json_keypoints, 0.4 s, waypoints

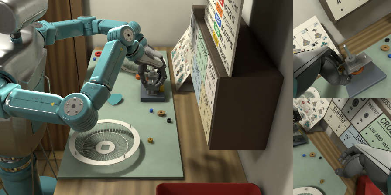R 601 -93 1047, 1 0 -100, 97 23 0, 24, tips 15 28 124, 24 66 125, 6 66 126. L 621 246 901, 0 -24 -97, -100 -2 0, 14, tips 18 -25 108, 18 -65 108, 6 -43 74. Base. Camera 573 -1144 1671, 1 84 -54, 100 0 1
{"right": {"points": [599.9, -93.0, 1167.4, 579.3, -98.2, 1047.3, 621.7, -88.2, 1047.5], "thumb": [14.8, 27.6, 124.4], "index": [24.2, 66.5, 125.1], "middle": [6.3, 65.9, 125.5]}, "left": {"points": [620.6, 275.2, 1017.5, 603.8, 246.0, 901.1, 637.9, 246.6, 901.0], "thumb": [17.7, -25.1, 107.9], "index": [17.6, -65.1, 107.8], "middle": [6.4, -43.4, 73.9]}, "base": [0.0, 0.0, 0.000]}

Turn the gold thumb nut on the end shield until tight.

{"right": {"points": [602.0, -93.1, 1165.7, 581.1, -98.4, 1045.7, 623.8, -88.4, 1045.8], "thumb": [14.7, 27.3, 124.4], "index": [24.3, 66.6, 125.1], "middle": [6.3, 66.1, 125.6]}, "left": {"points": [606.9, 297.3, 1015.5, 591.9, 268.1, 899.1, 622.0, 268.6, 899.0], "thumb": [17.0, -30.0, 105.4], "index": [17.6, -66.1, 107.8], "middle": [6.4, -42.8, 73.0]}, "base": [-0.1, -0.1, 0.000]}
